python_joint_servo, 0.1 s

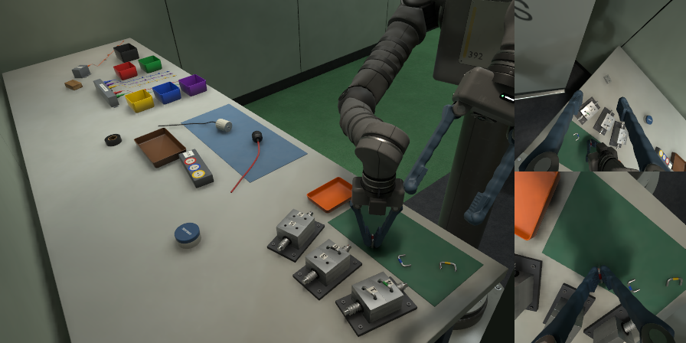R joints 58 2 -50 69 95 -137 64, 597 -2 17, 0 0 -100, -58 81 0, 1. L joints 78 25 -45 87 89 -122 -70, 719 168 320, 61 -6 -79, 34 -88 33, 70. Camera 1127 309 667, -48 -64 -59, -74 66 -11
right.servo_j([1.010, 0.026, -0.873, 1.196, 1.666, -2.394, 1.114])
right.gripper.move(0.001)
left.servo_j([1.362, 0.433, -0.784, 1.516, 1.560, -2.138, -1.221])
left.gripper.move(0.070)

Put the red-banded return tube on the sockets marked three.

right.servo_j([1.002, 0.019, -0.854, 1.196, 1.658, -2.410, 0.534])
right.gripper.move(0.000)
